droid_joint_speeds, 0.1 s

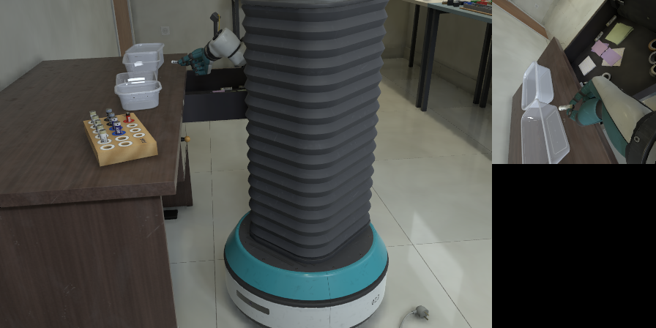R joints -49 16 109 -48 -82 -131, 77 -483 778, 53 -81 -25, -79 -36 -50, 0, tips 15 36 124, 16 58 125, 6 44 67, -10 42 59, -22 41 54. Torso joints 343. Base. Camera 1106 797 1141, -65 -63 -42, -68 73 -3

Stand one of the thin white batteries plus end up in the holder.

[0.50, -0.09, 0.59, 0.90, -0.59, 0.56, 1.00, 0.000, 0.000, 0.000, 0.000, 0.000, 0.000, 0.000, 0.000, 0.000, 0.000, 0.000, 0.000, 0.000, 0.000, 0.000, 0.000, 0.000, 0.000, 0.00]
